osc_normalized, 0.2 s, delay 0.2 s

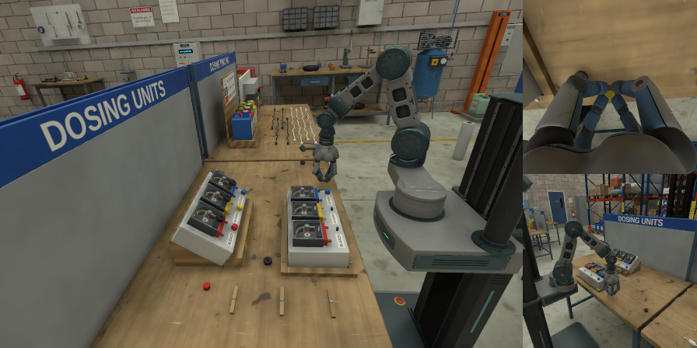R 305 -302 53, 0 0 -100, -78 -63 0, 14, tips 0 -16 156, 16 0 158, 0 17 157, -16 0 158. Base. Camera 473 724 612, 9 -88 -46, -100 -8 -5

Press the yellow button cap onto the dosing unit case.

[0.065, 0.313, 0.164, 0.001, 0.008, 0.505, 1.00, 0.000, 0.000, 0.000, 0.000, 0.000, 0.000, 0.000, 0.000, 0.000, 0.000, 0.000, 0.000, 0.000, 0.000, 0.000]
